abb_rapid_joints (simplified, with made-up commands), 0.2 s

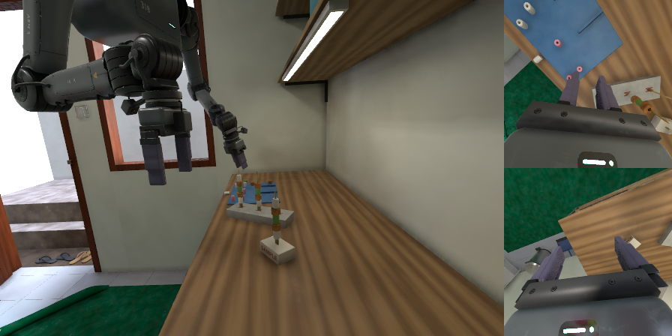R joints -33 -5 9 131 5 -98 -15, 239 -290 298, 0 0 -100, 0 100 0, 94. L joints -22 48 -41 115 5 -72 -77, 229 295 188, 20 25 -95, 77 -64 0, 33. Torso joints 734. Base. Camera 488 -696 394, -20 96 -21, 98 20 -6
T_ROB_R: MoveAbsJ [-32.6,-4.8,8.6,131.2,4.7,-98.3,-14.6], v10, fine, tool0;
T_ROB_R: g_MoveTo 94.0;
T_ROB_L: MoveAbsJ [-21.5,47.8,-41.2,115.4,5.5,-71.8,-77.2], v10, fine, tool0;
T_ROB_L: g_MoveTo 33.0;
Set_torso [734.2];
Set_base [0.0,0.0,0.0];

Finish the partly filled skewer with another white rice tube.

T_ROB_R: MoveAbsJ [-32.7,-4.7,8.5,131.3,4.7,-98.2,-14.4], v10, fine, tool0;
T_ROB_L: MoveAbsJ [-24.9,51.4,-40.4,111.8,6.5,-64.9,-74.8], v300, fine, tool0;
